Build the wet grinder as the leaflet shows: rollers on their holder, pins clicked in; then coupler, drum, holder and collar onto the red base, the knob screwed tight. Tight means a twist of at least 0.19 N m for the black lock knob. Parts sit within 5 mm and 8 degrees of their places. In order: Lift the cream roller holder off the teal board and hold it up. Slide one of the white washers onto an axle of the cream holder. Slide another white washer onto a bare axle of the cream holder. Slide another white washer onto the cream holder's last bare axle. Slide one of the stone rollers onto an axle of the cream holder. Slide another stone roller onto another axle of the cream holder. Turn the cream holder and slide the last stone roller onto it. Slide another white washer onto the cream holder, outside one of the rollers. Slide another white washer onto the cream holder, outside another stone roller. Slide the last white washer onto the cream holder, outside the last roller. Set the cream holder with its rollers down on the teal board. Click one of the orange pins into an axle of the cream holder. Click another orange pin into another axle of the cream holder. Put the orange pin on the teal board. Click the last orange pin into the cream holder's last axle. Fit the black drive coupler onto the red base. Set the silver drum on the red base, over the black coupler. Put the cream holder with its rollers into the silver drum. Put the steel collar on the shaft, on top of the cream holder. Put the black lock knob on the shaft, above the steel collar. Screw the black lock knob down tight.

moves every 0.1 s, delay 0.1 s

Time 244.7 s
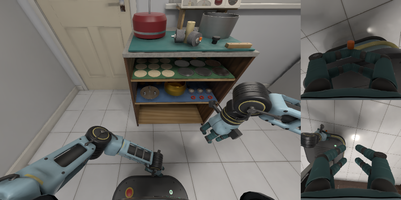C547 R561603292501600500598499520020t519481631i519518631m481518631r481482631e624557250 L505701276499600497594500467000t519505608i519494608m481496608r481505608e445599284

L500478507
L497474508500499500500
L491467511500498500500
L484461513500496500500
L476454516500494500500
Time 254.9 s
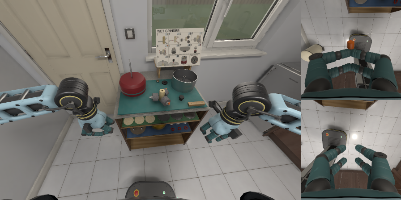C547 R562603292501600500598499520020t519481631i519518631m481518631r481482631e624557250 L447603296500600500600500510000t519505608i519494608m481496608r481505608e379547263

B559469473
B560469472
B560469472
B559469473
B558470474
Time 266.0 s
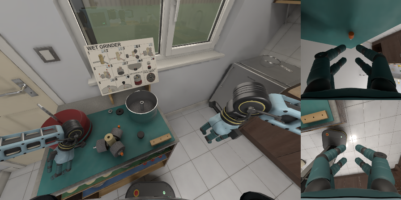C547 R562603292501600500598499520020t519481631i519518631m481518631r481482631e624557249 L392642266457571444579500439022t519519631i519481631m481481631r481519631e373562249

L500520499501502500500
L500515499
hold
hold
hold
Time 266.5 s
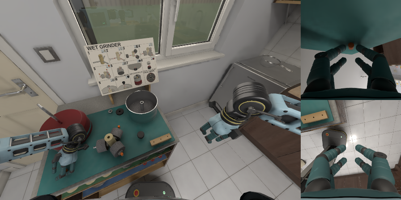C547 R562603292501600500598499520020t519481631i519518631m481518631r481482631e624557249 L392648266456571445578500438022t519519631i519481631m481481631r481519631e374564251

Lt500495500i500505500m500506500r500495500
hold
Lt500495500
Lt500495500i500506500m500505500r500495500
Lt500497499i500505499m500504499r500497499
Lt500497499i500506498m500505498r500496499
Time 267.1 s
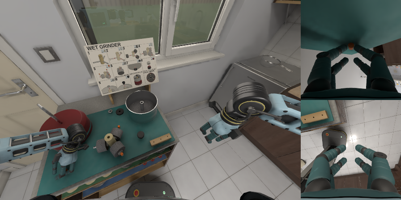C547 R562603292501600500598499520020t519481631i519518631m481518631r481482631e624557249 L392648266456571445578500438013t518513631i519484632m481488631r481513631e374564251

Lt500497499i500507498m500505498r500496499
hold
hold
hold
L501494499500500499500i500505498
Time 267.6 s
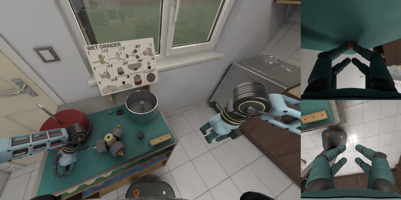C547 R562603292501600500598499520020t519481631i519518631m481518631r481482631e624557249 L392648266456571445578500438009t518512631i519486631m481493629r481509630e374564251

L501486500501500498500
L504475504505501493500
L508467507509501488500
L514464512515502480500
L518465515520502474500
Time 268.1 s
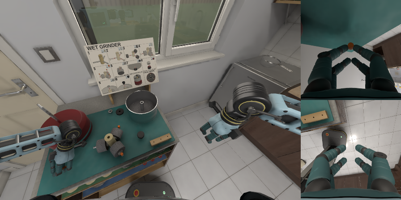C547 R562603292501600500598499520020t519481631i519518631m481518631r481482631e624557249 L394639269464580452577496437009t518512631i519487631m481493629r481509630e372560241

L521470518525503470500
L522476519527504468500e502493435
L523483520529504467500e507498435
L523489521530504467500e511504439
L523494521531504468500
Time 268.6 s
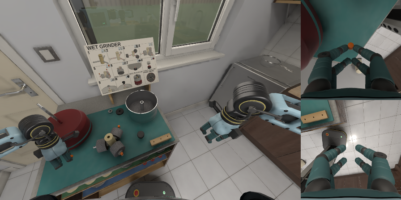C547 R562603292501600500598499520020t519481631i519518631m481518631r481482631e624557250 L403631276498598482571489431009t518512631i519487631m481493629r481509630e371556222

L523499521532504468500
L523505521533504469500
L522511521533503470500e516513463
L521518519532502473500e514518474
L518522517529501477500e511521482
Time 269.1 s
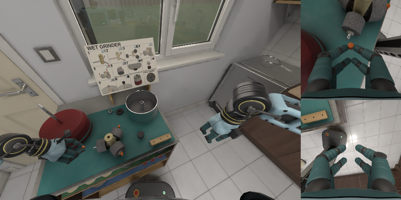C547 R562603292501600500598499520020t519481631i519518631m481518631r481482631e624557250 L413632286540589522562491422009t518512631i519487631m481493629r481509630e377559203

L513522513523500483500t500497499i500503499e508521490
L508519508516500489500
L504512504509500494500
hold
hold
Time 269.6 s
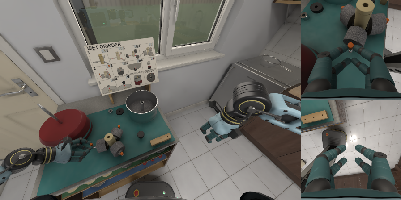C547 R562603292501600500598499520020t519481631i519518631m481518631r481482631e624557250 L418639291556571542560499420009t518512631i519486631m481493629r481509630e380566199

L500501499
hold
hold
L501502499500500499500
L501503498499500498500
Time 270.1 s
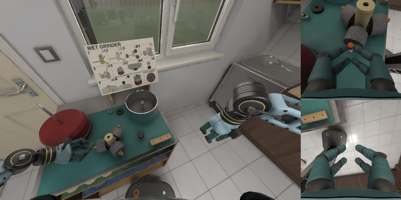C547 R562603292501600500598499520020t519481631i519518631m481518631r481482631e624557250 L418640291557571542560499420009t518512631i519486631m481493629r481509630e380567199

L501505498
L501506498
L501508498
L500508499500500499500
L500507499
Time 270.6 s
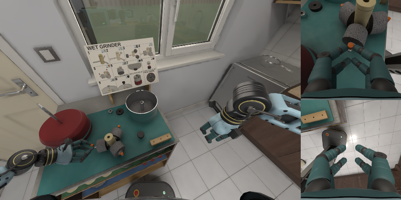C547 R562603292501600500598499520020t519481631i519518631m481518631r481482631e624557250 L418642290558570542560498420009t518512631i519486631m481493629r481509630e380567200

L500506499
hold
hold
hold
hold
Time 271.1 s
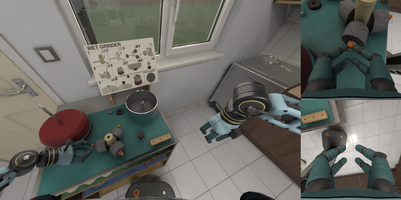C547 R562603292501600500598499520020t519481631i519518631m481518631r481482631e624557250 L418644290558570542560497420008t519511631i519487631m481493629r481509630e379568201

Lt500499500i500501500
L500500499t500501500i500499500m500499500r500501500
Lt500504500i500496500m500496500r500504500
Lt500506500i500494500m500494500r500506500
Lt500507500i500494500m500491501r500508501
Li500497500m500492501
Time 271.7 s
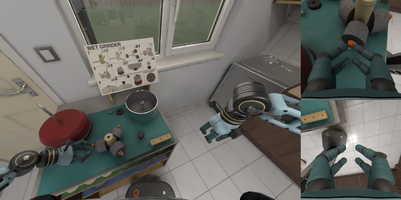C547 R562603292501600500598499520020t519481631i519518631m481518631r481482631e624557250 L418644290558570542560497420015t519514631i519484631m481490629r481512630e379568201

Lm500494501r500505501
Lm500496501
hold
L500499500
L500498499
L499497499m500499500
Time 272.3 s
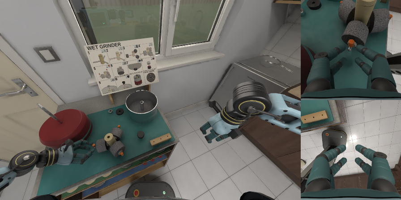C547 R562603292501600500598499520020t519481631i519518631m481518631r481482631e624557250 L418644290558570542560497420023t519519631i519480631m481482631r481518631e379568201

L498493497
L496489496
L494484495499499500500
L493482494497497500500t500496500i500505500m500504500r500495500
L494483495492491499500
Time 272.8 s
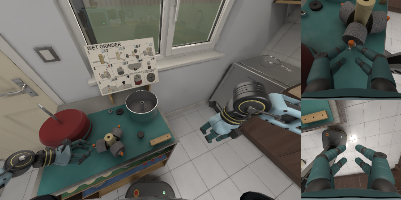C547 R562603292501600500598499520020t519481631i519518631m481518631r481482631e624557250 L417640289558570542561497421023t519519631i519481631m481481631r481518631e381566198

L496486496487484497500t500496500i500505500m500504500
L499490499481477496500t500496500i500505500m500504500r500495500e497485502
L501493501476472495500t500496500i500505500m500504500r500495500e494485507
L502494502473469494500t500496500i500505500m500504500e491484513
L503495502473467494500t500495500i500505500m500504500r500495500e491486516
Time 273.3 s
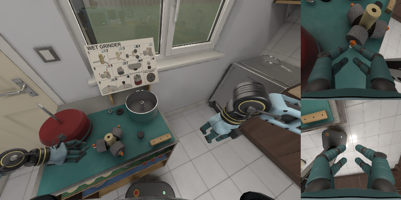C547 R562603292501600500598499520020t519481631i519518631m481518631r481482631e624557250 L415636289550577539579478442009t519513631i519488631m481487631r481511631e379560199

L503495502473466495500t500496500i500505500m500504500r500495500
L503495502475465495500t500495500i500505500m500504500r500495500
L503496502476463496500t500495500i500505500m500504500r500496500
L503496502478462497500m500504500e494496513
L503496502479461499500t500499500i500503499m500501500e494499514
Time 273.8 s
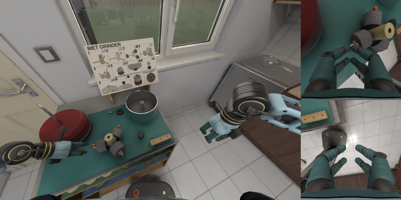C547 R562603292501600500598499520020t519481631i519518631m481518631r481482631e624557250 L416634289539587531592460496000t519507631i519493632m481492631r481506631e376556205

L503495502480460500500t500496498i500508497m500506498r500493497e494501515
L502495502481460500500r500493497e494501519
L502496503481459500500e493502522
L502496502481459500500e493502526
L502496503482459500500e493502527
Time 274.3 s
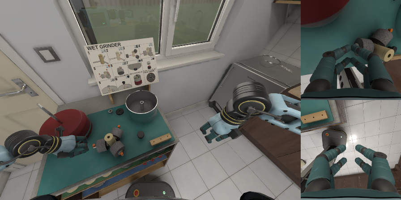C547 R562603292501600500598499520020t519481631i519518631m481518631r481482631e624557250 L416633290525594523577466555000t519507631i519494632m481492631r481505631e374557212

L502496502483459501500e494501528
L503496502485459502500i500506497e495502528
L503496502487459504500
L503496502488458506500
L503496502489458507500t500497498
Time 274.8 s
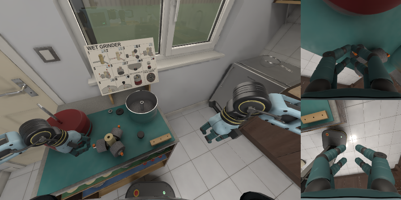C547 R562603292501600500598499520020t519481631i519518631m481518631r481482631e624557250 L417631291512598512534484593000t519506631i519494632m481492631r481505631e371557223

L503496502490458507500
L502499502491461507500m500505498r500495498
L502502501492465506500t500497499i500505498
L501505501494473504500
L501507500496482503500
